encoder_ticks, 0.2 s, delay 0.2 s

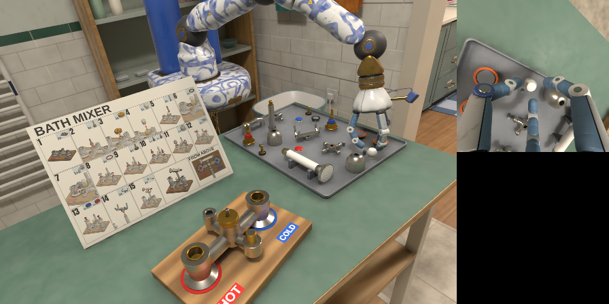R joints -18 64 1 61 -17 45 119, 696 157 55, 24 -12 -96, -2 -99 12, 41, tips 0 -29 146, 25 14 147, -25 15 146. Torso joints 595. Base. Camera 1070 -512 498, -74 43 -52, 56 82 -13
1848,2773,2059,2743,1858,2559,3400,41,0,-29,146,25,14,147,-25,15,146,595,0,0,2048

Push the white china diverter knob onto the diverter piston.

1847,2802,2055,2740,1857,2533,3400,42,0,-29,146,25,14,147,-25,15,147,595,0,0,2048
